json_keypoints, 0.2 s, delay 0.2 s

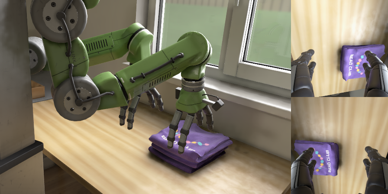R 283 -355 157, 17 -5 -99, -94 29 -17, 126, tips 19 -73 147, 18 74 146, -18 74 146, -18 -74 146. L 339 -169 157, 16 -5 -99, 94 -29 17, 126, tips 18 74 147, 18 -73 146, -18 -74 146, -18 74 146. Base. Camera -444 -533 513, 86 39 -32, 43 -90 7
{"right": {"points": [263.3, -349.7, 275.7, 352.0, -376.3, 170.0, 214.3, -334.2, 144.9], "thumb": [18.5, -73.4, 146.8], "index": [18.4, 73.9, 146.4], "middle": [-18.4, 73.8, 146.3], "ring": [-18.4, -73.8, 146.3]}, "left": {"points": [319.6, -162.6, 274.8, 407.7, -190.5, 169.0, 270.3, -147.7, 144.1], "thumb": [18.4, 73.5, 146.7], "index": [18.4, -73.0, 146.3], "middle": [-18.4, -73.6, 146.4], "ring": [-18.4, 74.1, 146.4]}, "base": [0.0, 0.0, 0.000]}

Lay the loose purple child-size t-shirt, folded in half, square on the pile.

{"right": {"points": [234.0, -365.1, 299.8, 318.0, -390.8, 190.2, 179.4, -348.5, 171.4], "index": [18.4, 73.5, 146.6], "middle": [-18.4, 73.5, 146.5], "ring": [-18.4, -73.4, 146.6]}, "left": {"points": [306.9, -124.0, 299.3, 390.9, -149.9, 189.7, 252.7, -106.5, 170.9], "index": [18.4, -73.2, 146.5], "middle": [-18.4, -73.4, 146.7], "ring": [-18.4, 73.5, 146.4]}, "base": [0.0, -0.1, 0.000]}
